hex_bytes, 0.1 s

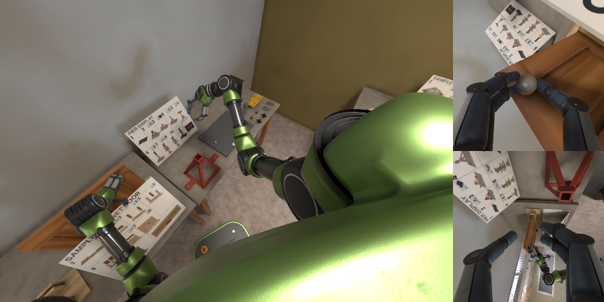R -169 588 571, -55 77 -31, 73 27 -63, 36, tips 0 -27 146, 12 26 146, -12 26 147. L -491 677 251, -13 50 86, -37 78 -51, 22, tips 0 19 145, 12 -22 146, -12 -18 146. Base. Camera 960, 0 86 52, 100 0 0

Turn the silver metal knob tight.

800800800800800800B778008008008008008008008008007FF7FA80066C80092CF08800800800800800800800800800800800800
